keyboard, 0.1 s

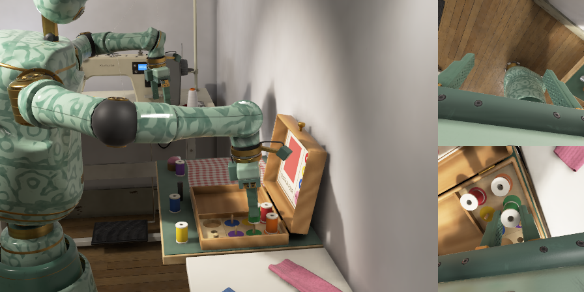R 80 539 1125, 13 99 -1, -7 0 -100, 27. L -201 474 1864, 9 99 5, 43 1 -90, 110. Base. Camera 619, 0 33 94, 100 0 0

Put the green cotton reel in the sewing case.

R> f5 x5
